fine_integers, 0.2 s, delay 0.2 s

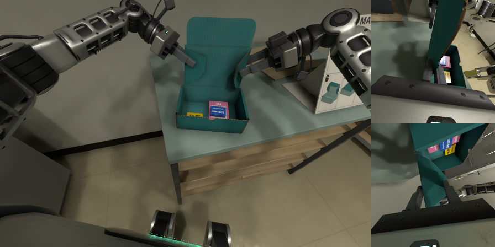R 548 -90 163, -2 85 -53, -100 2 8, 50. L 555 71 163, -7 -85 -52, -100 3 9, 6. Base. Head 10 51. Camera 115 13 394, 62 11 -78, 17 -98 0
54762,-9019,16316,-15673,16800,9567,5017,55516,7053,16253,15983,-15612,7955,649,0,0,0,1737,8907

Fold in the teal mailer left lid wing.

55087,-7610,16357,-15612,16807,9656,0,55494,6931,16237,15998,-15630,7930,1,-2,-5,-3,1764,8901
